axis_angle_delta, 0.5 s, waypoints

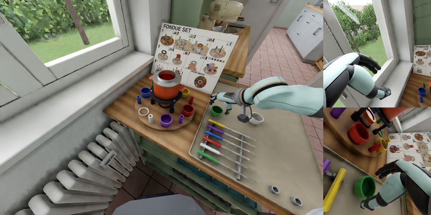R 484 -312 58, 13 -22 -97, 87 50 0, 64, tips 12 1 105, 18 78 106, 3 78 106. L 396 225 486, 36 -42 -84, -92 -33 -23, 45, tips 12 -10 104, 20 -67 105, 6 -68 105. Base. Head -6 36. Camera 198 -10 424, 64 -9 -76, -11 -99 3

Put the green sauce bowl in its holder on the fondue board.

right position: 0.0 0.2 -0.1; rotation: 0.28 0.83 -0.49 0.1; gripper: 6.4; index: 0.0 0.0 0.0; middle: 0.0 0.0 0.0
left position: 0.0 0.0 0.0; gripper: 4.5; thumb: 0.0 0.0 0.0; index: 0.0 0.0 0.0
base: 0.0 0.0 0.0
